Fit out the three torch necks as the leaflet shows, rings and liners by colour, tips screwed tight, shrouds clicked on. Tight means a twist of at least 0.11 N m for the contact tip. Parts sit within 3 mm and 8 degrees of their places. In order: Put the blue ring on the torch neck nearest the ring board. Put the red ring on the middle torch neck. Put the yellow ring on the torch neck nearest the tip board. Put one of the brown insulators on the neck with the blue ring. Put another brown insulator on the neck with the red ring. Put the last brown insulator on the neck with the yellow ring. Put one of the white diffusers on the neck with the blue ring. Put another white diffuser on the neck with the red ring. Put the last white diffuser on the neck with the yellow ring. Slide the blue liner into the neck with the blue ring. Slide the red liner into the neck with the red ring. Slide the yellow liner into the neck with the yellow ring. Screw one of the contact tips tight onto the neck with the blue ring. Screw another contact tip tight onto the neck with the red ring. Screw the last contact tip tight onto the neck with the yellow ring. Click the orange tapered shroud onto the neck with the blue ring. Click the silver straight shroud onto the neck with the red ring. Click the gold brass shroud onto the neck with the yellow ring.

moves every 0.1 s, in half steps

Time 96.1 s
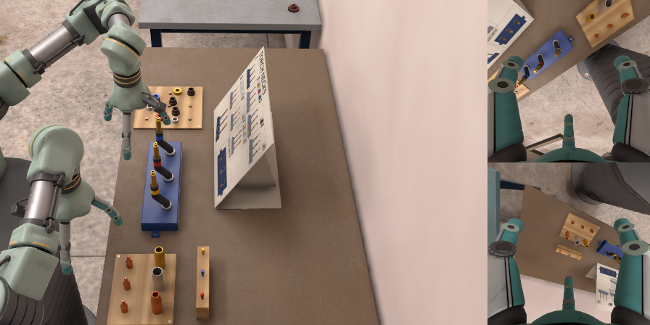C546 R430749441500600500506500600142t500418647i571541647m429541647e419712375 L447754522500600500494500400142t500582647i571459647m429459647e423713585

R498498499t500501500i499500500m501500500 L498498499t500499500i499500500m501500500
R500504491500488500500t500509500i492496500m508496500 L498504508500486500500t500491500i492505500m508505500
R503512477500470500500t500512500i490494500m510494500 L502514522500466500500t500488500i490506500m510506500
R507522458500452500500t500511500i491494500m509494500 L503526536500446500500t500489500i490506500m510506500
R512532440500444500500t500508499i491495499m509495499 L505532546500436500500t500492500i491505500m509505500
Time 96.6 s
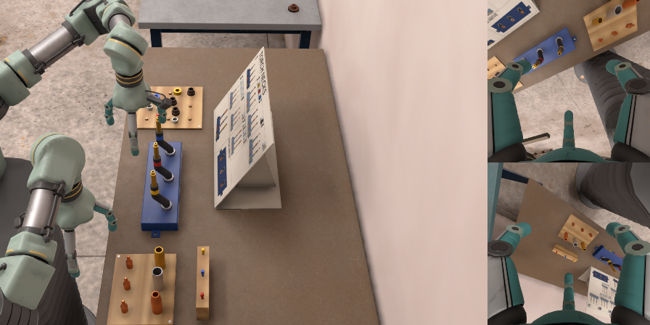C546 R431752436500600500488500599122t500431647i560535647m440535647e417713372 L448757526500600500515500401123t500569647i560465647m440465647e422716588

R513538430500440500500t500506500i491495500m509495500 L505536550500434500500t500494500i490506500m510506500
R516542424500440500500t500505500i491495500m509495500 L507538551500434500500t500495500i490506500m510506500
R516544424500440500500t500506500i490494500m510494500 L507538551500434500500t500495500i490505500m510505500
R517544423501440498500t500507500i490494500m510494500 L508538552501434498500t500493500i490506500m510506500
R516544424501440498500t500508500i490494500m510494500 L507538554501432498500t500492500i490506500m510506500
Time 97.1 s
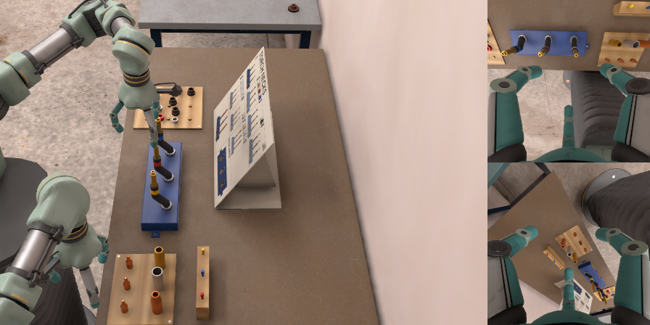C546 R435761421500600501447499585094t500441647i546526647m454526647e408718360 L450766537500600500559500419093t500560647i545474647m455474647e418724596

R514544423498440499500t500508500i490494500m510494500 L507538554500432500500t500492500i490506500m510506500
R516544424498440499500t500508500i490494500m510494500 L506538553500434500500t500492500i490506500m510506500
R517542423498440499500t500508500i490494500m510494500 L506538553500434500500t500491500i490506500m510506500
R517542423500440500500t500508500i489494500m511494500 L506540553502434501500t500491500i489506500m511506500
R517542423500442500500t500511500i489494500m511494500 L507538554500434500500t500489500i489506500m511506500
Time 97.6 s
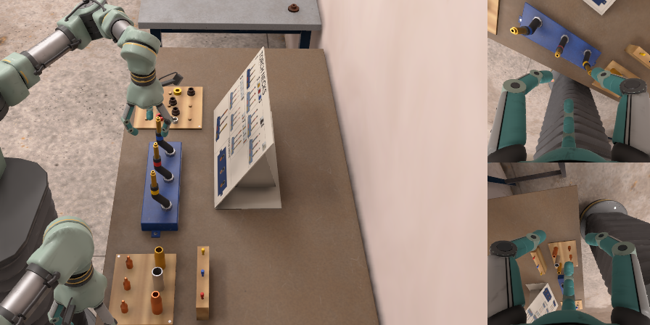C546 R439771405500600500416500554062t500453647i531518647m469518647e398724350 L451775548500600500590500457061t500546647i530483647m470483647e412731603

R516544424500440500500t500512500i490494500m510494500 L507536549500434500500t500488500i490506500m510506500
R516544424499440497500t500512500i495497500m505497500 L507534547501434498500t500488500i495503500m505503500
R515540431499440497500t500512500i496498500m504498500 L504524534501446498500t500487500i496502500m504502500
R512532440499440497500t500506499i498499499m502499499 L500514521t500498499i497502499m503502499
R507520461500452500500t500507498i489494496m511493496 L498504508500486500500t500492497i488507495m512507495
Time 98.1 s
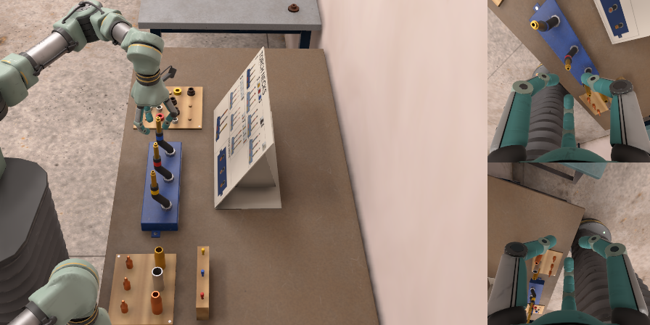C546 R443780390500600500401500514039t500470646i522513646m478513646e390728344 L453780556500600500600500494038t500532647i522488647m478488647e407737607

R502510479t500504500i499499500m501499500 Lt500495500i499500500m501500500
Lt500491498i493504497m507504497
Ri503502501m497502501 Lt500486495i486508492m514508492
Rt500502500i502501500m498502500 Lt500499500i501499500m499499500
Ri501501500m499501500 Lt500504503i509495504m491495504
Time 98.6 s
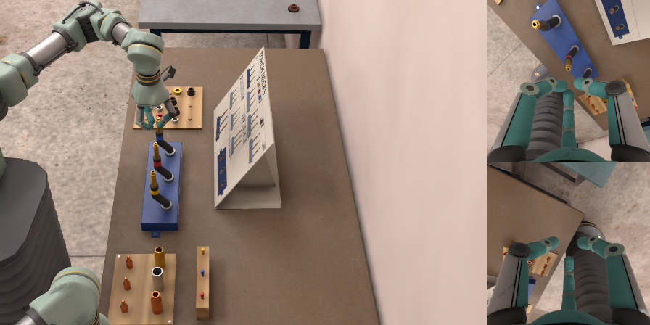C546 R443781389500600500400500506034t500473647i521512646m479512646e389729343 L453781556500600500600500495010t500518643i509494641m491494641e407737608

Rt500501500
hold
R497496501 L496496498t500501500
R497494501 L496494498
hold
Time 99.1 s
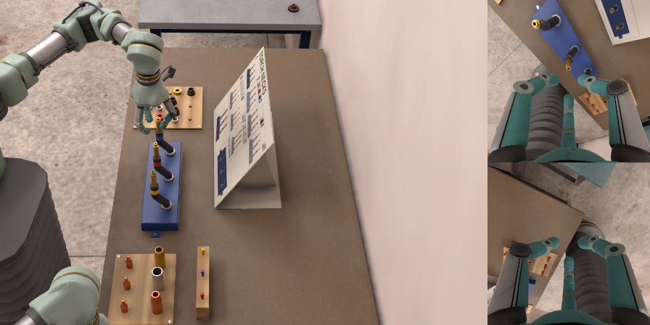C546 R443780389500600500400500506034t500474647i522513646m478513646e389729343 L453780556500600500600500494034t500525647i522487647m478487647e407737607

hold
hold
hold
L497498501 B500503501
B499511502
B498523504
